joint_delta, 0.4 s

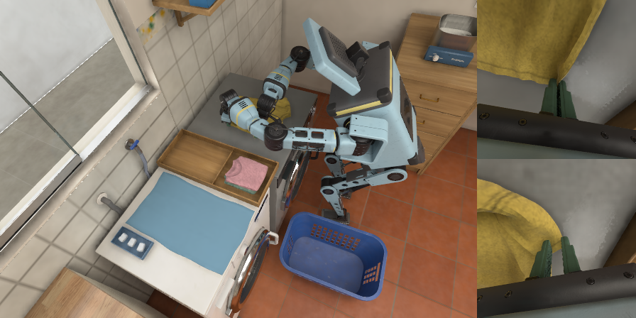R joints 133 -10 -100 69 -88 71 -106, 538 159 872, 23 15 -96, -12 99 12, 17. L joints 124 15 -87 53 87 -84 38, 698 122 876, 15 -9 -98, 1 100 -9, 3. Torso joints 321. Base. Camera 250 1072 2023, 24 -53 -82, -95 -28 -10

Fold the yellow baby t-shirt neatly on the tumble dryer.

R497499499500498496503489 L500500500500500500500501
